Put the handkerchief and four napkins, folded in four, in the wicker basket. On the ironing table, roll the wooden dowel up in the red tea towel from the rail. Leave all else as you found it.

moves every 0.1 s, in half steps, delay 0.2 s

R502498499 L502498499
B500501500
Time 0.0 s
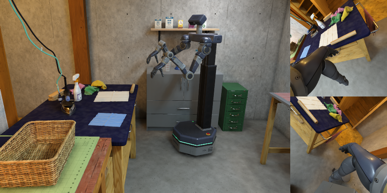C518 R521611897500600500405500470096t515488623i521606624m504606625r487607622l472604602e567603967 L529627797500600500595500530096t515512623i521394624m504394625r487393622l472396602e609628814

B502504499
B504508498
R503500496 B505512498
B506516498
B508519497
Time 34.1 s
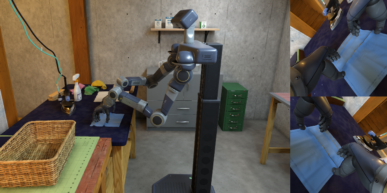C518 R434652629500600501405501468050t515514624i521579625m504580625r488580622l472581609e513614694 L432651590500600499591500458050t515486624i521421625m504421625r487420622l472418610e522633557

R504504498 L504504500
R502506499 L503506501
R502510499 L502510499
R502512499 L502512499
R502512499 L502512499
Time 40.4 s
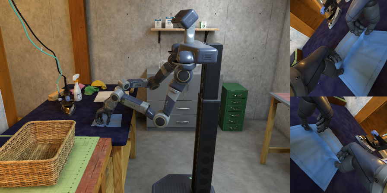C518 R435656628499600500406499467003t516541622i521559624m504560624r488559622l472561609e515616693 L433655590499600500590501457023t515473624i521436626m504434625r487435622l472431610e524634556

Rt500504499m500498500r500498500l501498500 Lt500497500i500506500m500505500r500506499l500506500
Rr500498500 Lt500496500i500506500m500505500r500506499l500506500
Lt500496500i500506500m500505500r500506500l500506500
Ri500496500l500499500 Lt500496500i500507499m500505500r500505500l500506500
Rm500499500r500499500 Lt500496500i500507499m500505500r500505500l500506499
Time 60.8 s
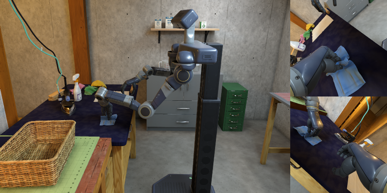C518 R466629663474596494406474478049t515515624i521579626m504579625r487579622l472582610e563605720 L438655609499600499494499400000t514463626i521446626m504449626r488453621l473451609e503621560

Lt502478493i499511496m501502498
hold
hold
Lm500505498
hold
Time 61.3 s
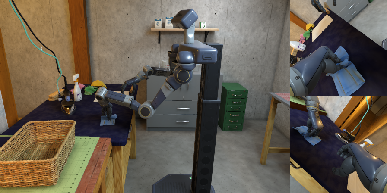C518 R466629662474596494406474478049t515515624i521579626m504579625r487579622l472582610e563605720 L438655609499600499494499400000t514462626i521448626m504448626r488453621l473451609e503621560

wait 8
L503500496
L503494496
L502486499
L502478499502500499500
L504476498
L502474499
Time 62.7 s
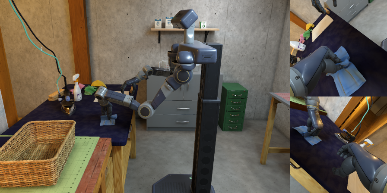C518 R466629662474596494406474478049t515515624i521579626m504579625r487579622l472582610e563605720 L438653609500600499494499400000t514462626i521449626m504448626r488453621l473451609e502620560

L502472499
L502470499
L501470497503500501500
L503466496
L504462498500500500500
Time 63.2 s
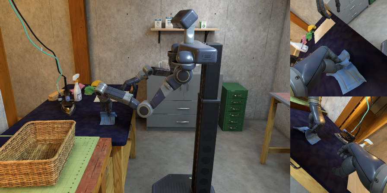C518 R466629662474596494406474478049t515515624i521579626m504579625r487579622l472582610e563605720 L438646609500600499494499400000t514462626i521449626m504448626r488453621l473451609e501619560

L502460499
L502458499
L502456499
L502452499
L503454496
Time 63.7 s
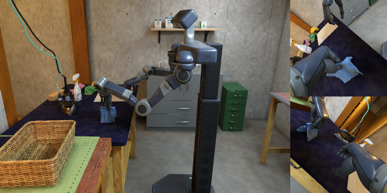C518 R466629662474596494406474478049t515515624i521579626m504579625r487579622l472582610e563605720 L438635609500600500494500400000t514462626i521449626m504448626r488453621l473451609e497615561

L503470496
hold
hold
hold
hold
